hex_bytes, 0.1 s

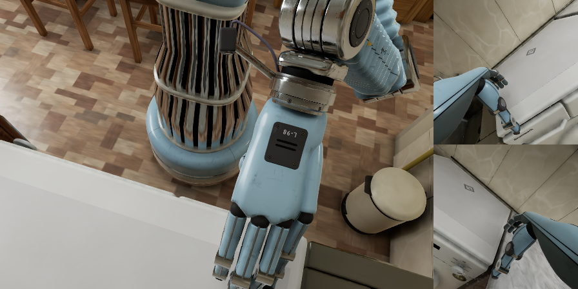R -387 379 238, 0 100 0, -29 0 -96, 108, tips 16 23 126, 25 155 127, 7 155 127, -11 156 122, -28 156 103. L 54 390 94, 0 100 0, 29 0 96, 108, tips 16 -23 126, 25 -155 127, 6 -155 127, -11 -156 122, -28 -156 103. Camera 1316, 5 89 45, 100 -5 0

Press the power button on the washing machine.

8028058038008008000008008008008008008008008008008008008008008008008007FB80480080080000082D7E68068007E67FA800800800800800800800800800
